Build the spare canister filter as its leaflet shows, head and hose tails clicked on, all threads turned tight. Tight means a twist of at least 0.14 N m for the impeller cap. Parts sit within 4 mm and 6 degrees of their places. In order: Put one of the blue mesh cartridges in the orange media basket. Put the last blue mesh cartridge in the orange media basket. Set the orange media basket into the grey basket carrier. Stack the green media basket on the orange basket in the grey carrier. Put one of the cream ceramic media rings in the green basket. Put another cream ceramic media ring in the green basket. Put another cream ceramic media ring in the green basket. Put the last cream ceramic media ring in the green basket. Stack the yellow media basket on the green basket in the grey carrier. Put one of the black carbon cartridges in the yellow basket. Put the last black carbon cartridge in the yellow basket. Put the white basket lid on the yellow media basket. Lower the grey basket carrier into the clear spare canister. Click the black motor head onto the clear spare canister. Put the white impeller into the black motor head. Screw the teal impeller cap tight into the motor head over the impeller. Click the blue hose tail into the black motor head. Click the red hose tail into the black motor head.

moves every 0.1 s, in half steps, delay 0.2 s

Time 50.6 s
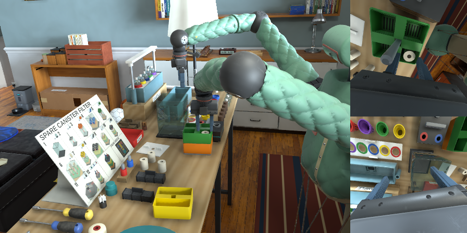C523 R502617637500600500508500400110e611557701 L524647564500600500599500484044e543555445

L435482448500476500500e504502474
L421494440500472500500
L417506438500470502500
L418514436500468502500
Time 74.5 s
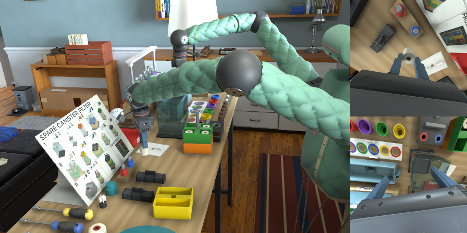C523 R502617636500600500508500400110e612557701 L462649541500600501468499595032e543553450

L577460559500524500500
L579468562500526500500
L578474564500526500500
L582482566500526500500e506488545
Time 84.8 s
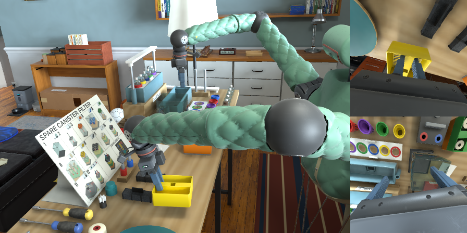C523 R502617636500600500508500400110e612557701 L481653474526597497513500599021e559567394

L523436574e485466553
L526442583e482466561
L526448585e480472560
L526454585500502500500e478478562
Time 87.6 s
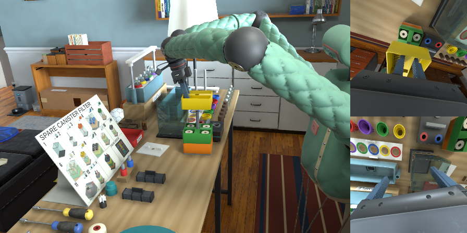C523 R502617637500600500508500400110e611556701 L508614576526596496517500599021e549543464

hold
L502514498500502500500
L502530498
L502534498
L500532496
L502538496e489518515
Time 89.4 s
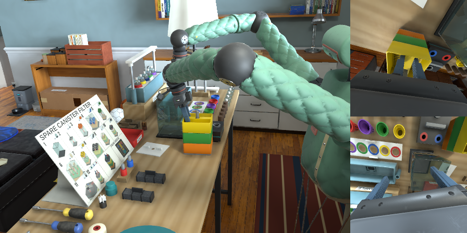C523 R502617637500600500508500400110e611557701 L507641575526596495518500598021e542553465

hold
L502500498500500500500
hold
L502492496
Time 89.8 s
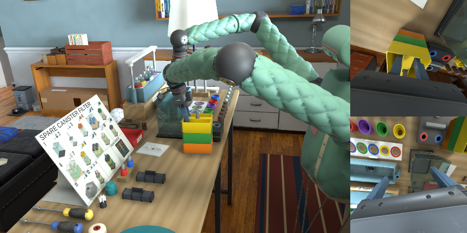C523 R502617637500600500508500400110e611557701 L507641575525597495518500598031e542553465

L502478496
L501466494
L495460487502500502500
L483464470502500504500e507488491
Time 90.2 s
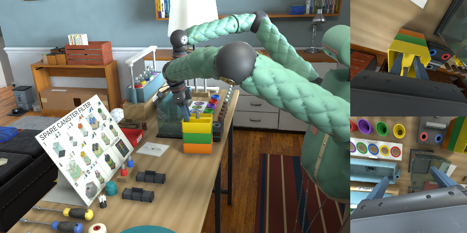C523 R502617637500600500508500400110e611557701 L507638575526597495518500598031e543552465

L467476449501502508500
L452486431501502510500
L445498422501502510500
L441508418503502512500
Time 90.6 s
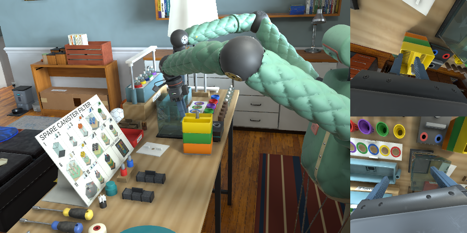C523 R502617637500600500508500400110e611556701 L502631567521598496518500598031e545548460

L441514418503502512500
L443516420501502512500
L443522420501504512500e496520461
L445528422503502510500e493522463
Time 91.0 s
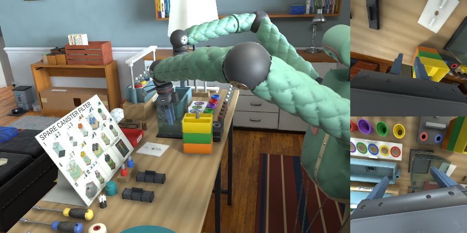C523 R502617636500600500508500400110e611556701 L488632550513599498520500598031e546549447

L445534422503502510500
L447540423501502510500
L449544425501502510500
L454546433501502508500
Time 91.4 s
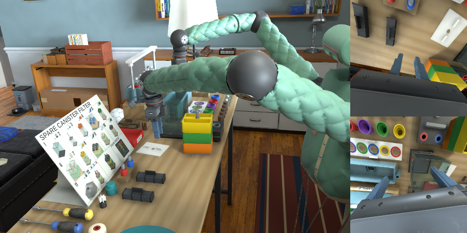C523 R502617637500600500508500400110e611557701 L476639533505600499522500598031e547553435

L461552444501502506500
L472552457
L483548470
L492540483e485524509
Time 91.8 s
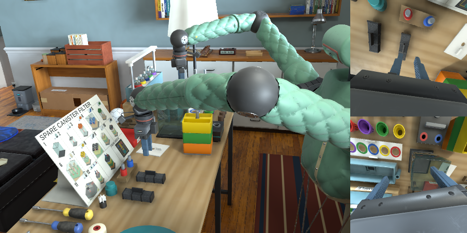C523 R502617636500600500508500400110e611557701 L466650520500600500523500597031e545560427

L499524494
L502512498
hold
hold
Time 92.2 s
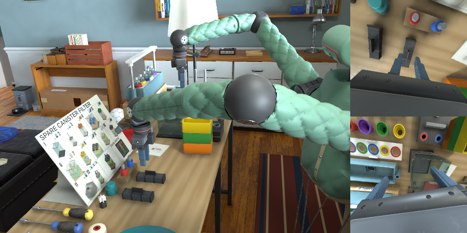C523 R502617637500600500508500400110e612557701 L464657517500600500523500597031e544563425

hold
hold
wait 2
L513510495500500500482
L523520492
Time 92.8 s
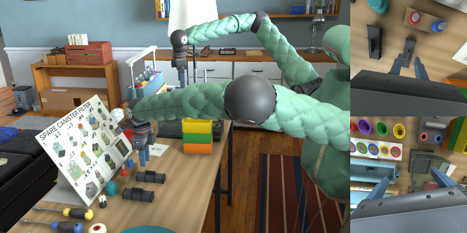C523 R502617636500600500508500400110e611557701 L464657517500600500523500597031e544564425

L523528492
L518534496502498500500
L512536497
L506534499
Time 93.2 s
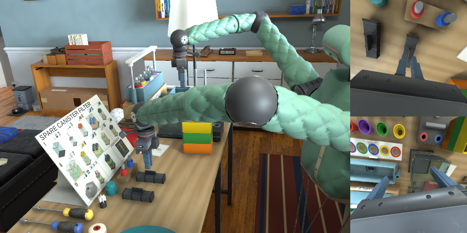C523 R502617636500600500508500400110e611557701 L467662516500600500523500597013e544564424

L502526498
L502516498
L502506496
L502502496
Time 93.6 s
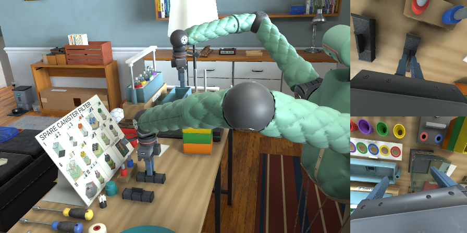C523 R502617637500600500508500400110e611557701 L468668516500600500522500597013e543567423

hold
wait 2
L502502498500500502487
hold
hold
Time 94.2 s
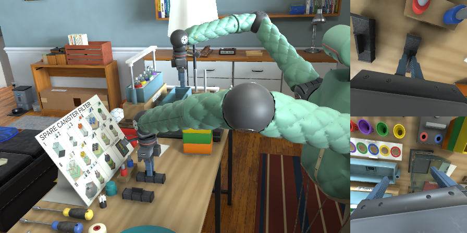C523 R502617637500600500508500400110e611557701 L468669516500600500522500597013e543568423

hold
hold
hold
L502490498
L502472498
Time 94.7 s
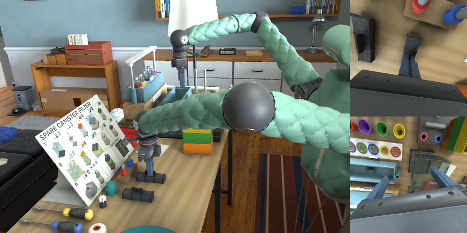C523 R502617637500600500508500400110e611557701 L468669516499600500522500597004e543567423

L502452498
L504434498e507478511
L511420507e511470515
L522416520e510468519
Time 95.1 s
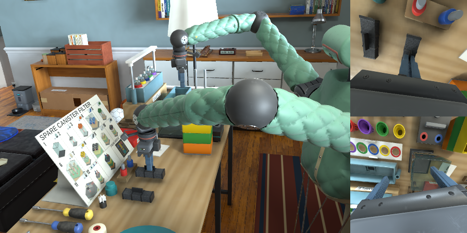C523 R502617636500600500508500400110e612557701 L468662516499600500522500597004e544565422

L535422533e510466523
L548426545500498498500e511464529
L557428554
L561434558500498500500
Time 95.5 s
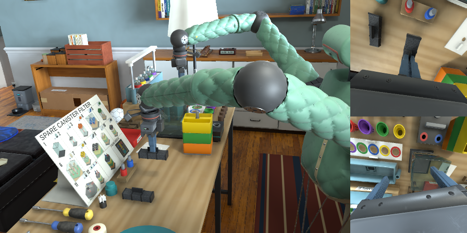C523 R502617637500600500508500400110e612557701 L473644521499600500522500598004e549556424

L561440558500498500500
L563444560
L564448562500498500500
L568450565500496500500e511464551
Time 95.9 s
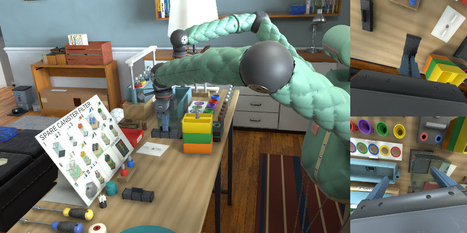C523 R502617637500600500508500400110e611557701 L486629534500600500520500598004e553546429

L568454567e511466553
L570458569e509472553
L568466567500498500500e505478553
L564472562e505480553
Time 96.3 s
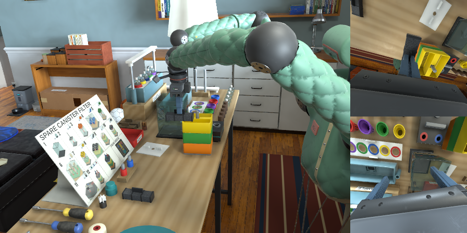C523 R502617637500600500508500400110e611557701 L500619550500600500519500598004e558537438

L557486554500498498500e501486548
L548500543
L532512527
L517516514502500500500
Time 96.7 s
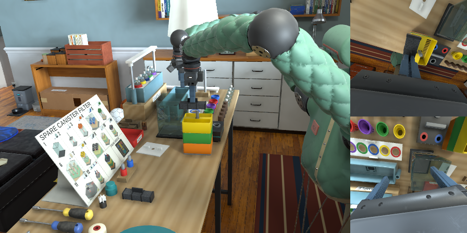C523 R502617637500600500508500400110e611557701 L513614563500600499517501598004e561531448

L506512503
hold
hold
hold
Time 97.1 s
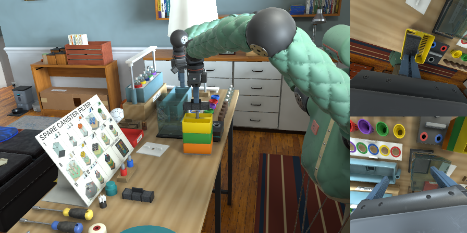C523 R502617636500600500508500400110e611556700 L516617566500600500517500599004e560531451

L504500498
hold
hold
hold
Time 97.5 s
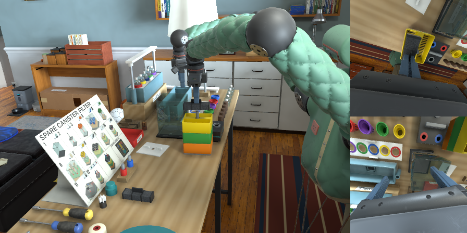C523 R502617637500600500508500400110e611556701 L516617566500600500517500598004e560531451

L502516496
L502534496
L500548498
L500552498
L502546498
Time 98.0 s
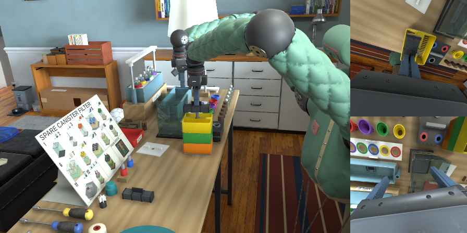C523 R502617636500600500508500400110e611556701 L516620566500600500517500598004e559532451

L504536498
L504536498
L504538496e484516519
L502542498
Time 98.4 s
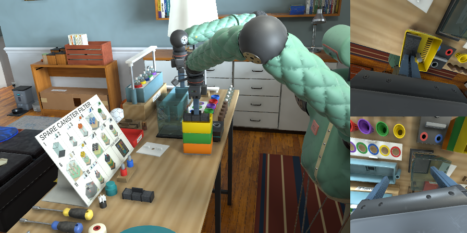C523 R502617637500600500508500400110e611556701 L516630566500600500517500599004e556535452

L502540498
L502530498
L502518496
L502508496
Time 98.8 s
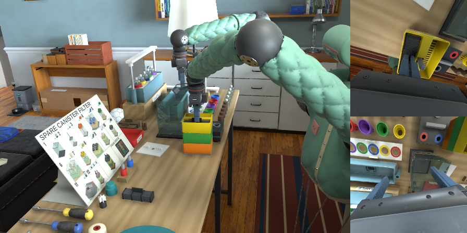C523 R502617637500600500508500400110e611557701 L516639566500600500517500598004e554538454

hold
hold
hold
L502500498500500500510
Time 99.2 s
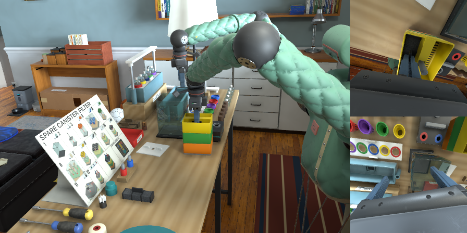C523 R502617636500600500508500400110e611556701 L516641566500600500517500598004e553538454

L502500498500500500509
hold
hold
L502498498
L502482498
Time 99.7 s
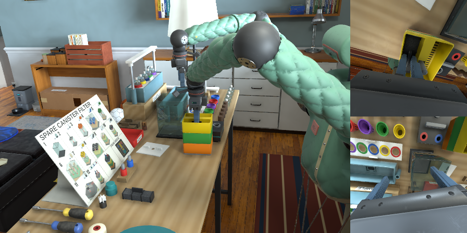C523 R502617637500600500508500400110e611556701 L516641566500600500517500598013e553538454

L502462498
L502442496
L501428492
L488432479500502500500
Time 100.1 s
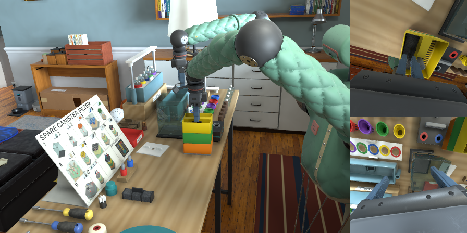C523 R502617637500600500508500400110e611556701 L516636566500600500517500598013e554537453

L473448463e506498480
L455470442500502500500
L441486424500502500500
L436504416500504500500
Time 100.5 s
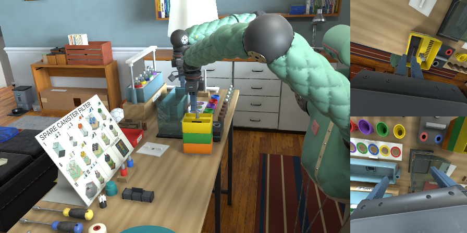C523 R502617637500600500508500400110e611556701 L512622561500600500518500598013e558534448

L434514413
L437522418500502500500
L437528418500502502500e483534462
L439532420500504502500e485534468
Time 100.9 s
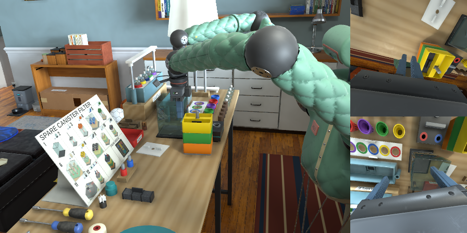C523 R502617636500600500508500400110e611557701 L497623542500600500520500598013e557539435

L437534420
L439538420500502500500
L437540418
L441544420500502502500
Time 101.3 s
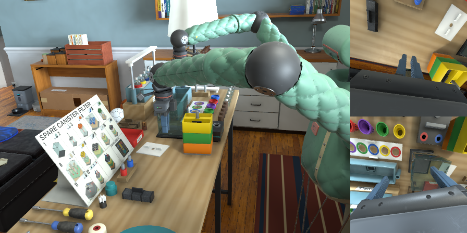C523 R502617637500600500508500400110e611557701 L483630525500600500523500597013e555546425

L443544424500504502500e480542482
L443548424e479542486
L443550424498502500500
L446552431
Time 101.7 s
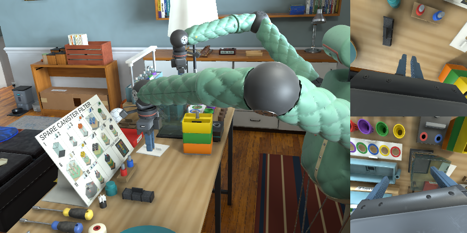C523 R502617636500600500508500400110e611557701 L469640508500600501525499597013e553555416

L450552435500502502500
L463548448
L476542462
L488530479
